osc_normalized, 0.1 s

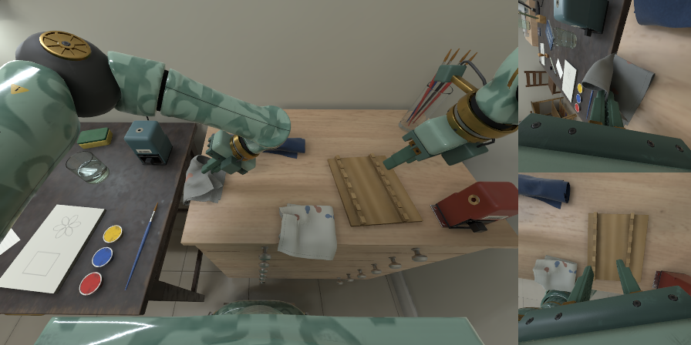R 415 -284 980, 24 10 -97, 34 -94 -1, 40. L 466 133 876, 0 74 -67, 0 -67 -74, 3. Base. Head 0 55. Camera 173 0 1281, 57 0 -82, 0 -100 0

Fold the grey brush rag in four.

[0.000, 0.000, 0.000, 0.000, 0.000, 0.000, 0.26, -0.001, -0.015, -0.025, 0.000, 0.000, 0.000, 0.94, 0.000, 0.000, 0.000, 0.000, 0.000]
